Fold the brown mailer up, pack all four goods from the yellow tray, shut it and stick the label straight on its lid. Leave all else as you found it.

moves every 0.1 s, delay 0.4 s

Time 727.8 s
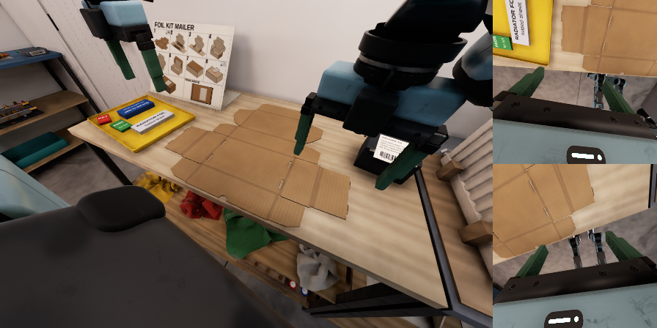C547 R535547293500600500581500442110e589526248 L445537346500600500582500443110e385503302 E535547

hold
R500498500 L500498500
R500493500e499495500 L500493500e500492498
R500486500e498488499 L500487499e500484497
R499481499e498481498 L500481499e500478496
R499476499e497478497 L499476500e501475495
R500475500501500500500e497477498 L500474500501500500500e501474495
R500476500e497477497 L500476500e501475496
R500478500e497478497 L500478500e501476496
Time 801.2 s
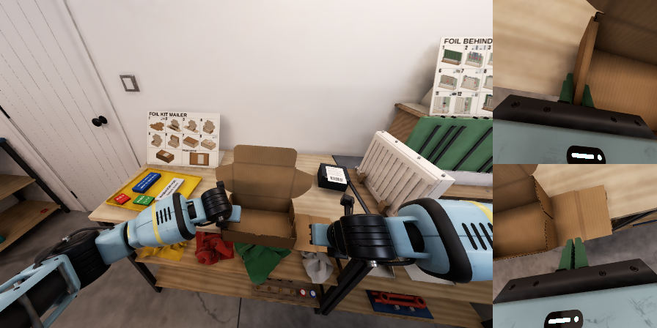C535 R558617318504585553599503488000e627547267 L484636349505589545599500487009e412592292 E505535

hold
hold
hold
hold
R511512499503498502500
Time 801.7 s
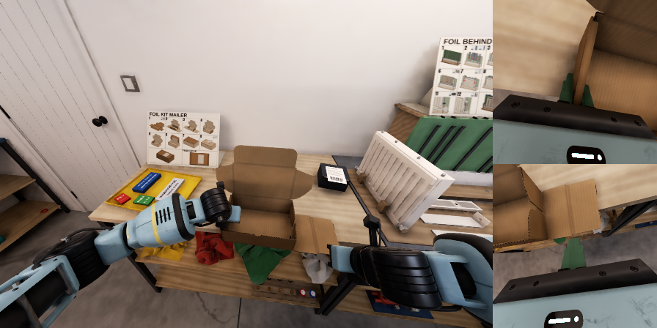C535 R564619311501582558599506491000e634550258 L485636349507589545599499486009e411592292 E505535

R521522497506497504500
R518519496505498503500
R509509499503499502500
R504505501501499501500
R504505500501499501500
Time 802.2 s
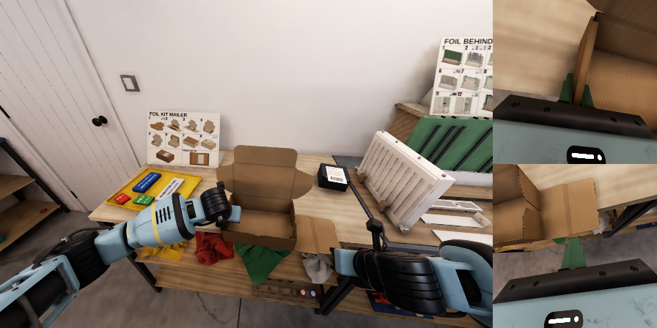C535 R567623310498580559599508492000e636551255 L485636349507589544599499486009e412592292 E505535

R505505500
R504505500501499501500
R504505500
R503505500501499501500e503507490
R503505500502499501500e503513486
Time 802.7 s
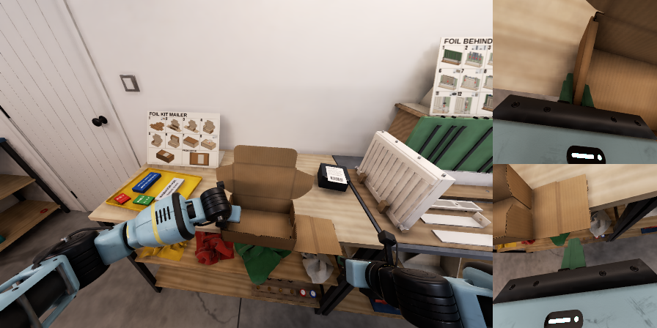C535 R572628309494577563599511495000e640555246 L485636349507589544599499486009e411592292 E505535

R504505500e504515484
R505504500501500500500e504516483
R503504501501499501500e503517483
R502504501502499502500e501519481
R505504501502499501500e501519478
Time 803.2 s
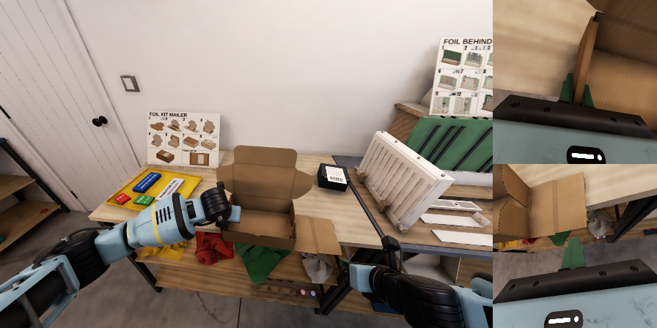C535 R574631308492576565599513497000e642559241 L485636350507589544599500486009e411592292 E505535

R507505501e500518479
R505508503501499500500e498520482
R504509505502499500500e496523484
R504510506502499500500e495523485
R504511506502500501500e494521486
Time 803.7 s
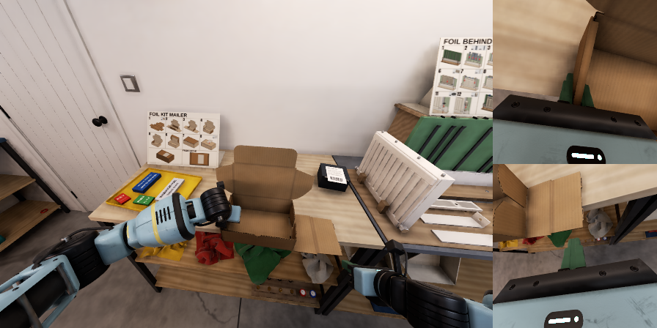C535 R576633308490574566599515499000e643568231 L485636349507589544599500486009e411592292 E505535

R504510506502500501500e494518488
R503511506e494517490
R501517514e489525496
R498524523501500500500
R496527525
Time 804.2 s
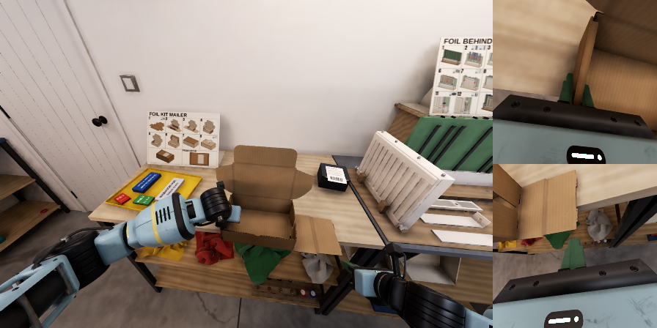C535 R578638310488572568599516500000e641580222 L485636349507589544599500486009e411592292 E505535

R496522524
R497507515
R500490505
R501480500
R500477500
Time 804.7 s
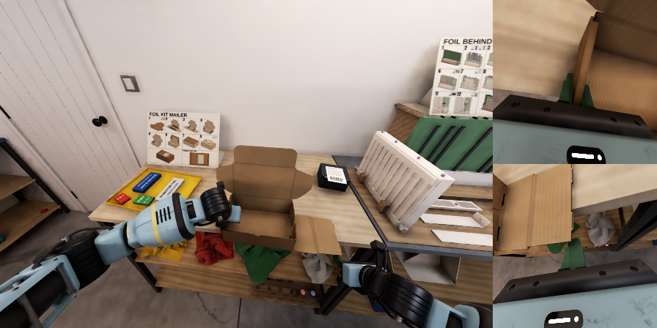C535 R578649319488571569599516501000e634593222 L485636349507589544599500486009e411592292 E505535

R497474501
R496473501499501499515
R495472501498502498500 L499511500501500501500
R495472501496503497535
R494472501494504497500
